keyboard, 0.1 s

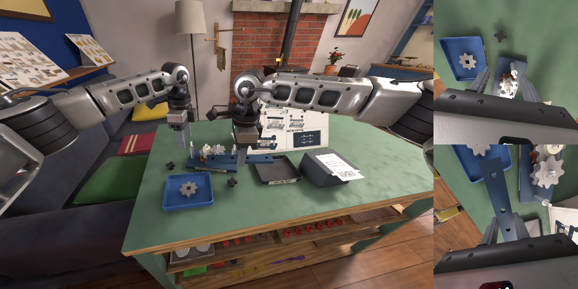R 70 291 329, 0 100 1, -3 -1 100, 32. L -112 290 424, 0 100 0, 13 0 99, 62. Base. Head -1 36. Camera 415, 0 59 81, 100 0 0

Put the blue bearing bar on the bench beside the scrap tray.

R> d13 f7 s17 q2 x14 L> d22 r1 w3
